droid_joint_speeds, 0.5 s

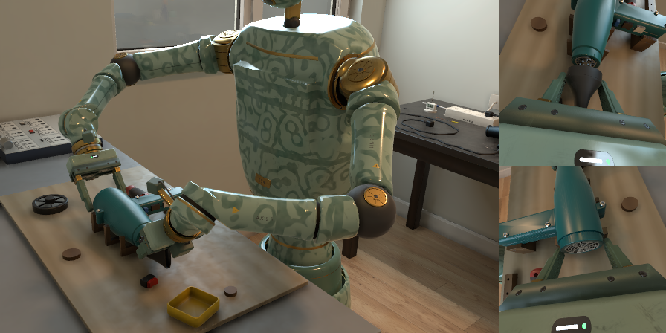R joints 85 46 -95 90 -74 55 -80, 524 -118 63, 0 70 -71, 100 0 0, 74. L joints 58 41 -55 91 119 -79 -35, 522 121 59, 0 -70 -71, -100 0 0, 59. Torso joints 277. Base. Camera 926 901 586, -58 -72 -37, -79 61 4

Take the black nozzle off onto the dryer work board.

[0.00, 0.00, 0.00, 0.00, 0.00, 0.00, 0.00, 0.42, 0.00, 0.01, 0.01, -0.01, 0.02, -0.01, -0.02, 0.55, 0.000, 0.000, 0.000, 0.000]
